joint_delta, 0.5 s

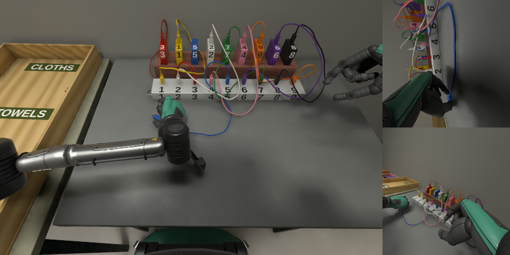R joints 83 105 -82 118 143 -39 -29, 423 -305 188, 3 58 -81, 91 32 27, 13, tips 15 27 125, 15 67 126, 7 43 74, -10 40 66, -21 39 60. L joints 56 32 -85 116 -9 -97 31, 474 95 12, 39 67 -63, -87 50 -1, 8, tips 14 -30 124, 15 -63 125, 6 -43 74, -10 -40 66, -21 -39 59. Torso joints 225. Base. Head 0 48. Camera 139 0 462, 55 0 -83, 0 -100 0

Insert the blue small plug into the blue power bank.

R500499501500499500501501t500500500i500500500m500500500r500500499l500500500 L499501500498502502500492t501495500i501506500m500500500l500500500 B500500500 E499499
